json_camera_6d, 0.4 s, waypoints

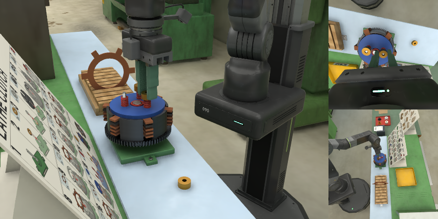R -35 -38 746, 0 90 43, 59 35 -73, 24. Base. Camera 429, 0 -90 -43
{"arm": {"position": [-0.035, -0.038, 0.746], "rotation": [0.805, -0.257, 0.534, 0.593, 0.347, -0.727], "gripper": 0.024}, "base": [0.000, 0.000, 0.000]}

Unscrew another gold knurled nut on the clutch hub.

{"arm": {"position": [-0.036, -0.038, 0.746], "rotation": [0.671, -0.322, 0.668, 0.742, 0.289, -0.605], "gripper": 0.039}, "base": [0.000, 0.000, 0.000]}
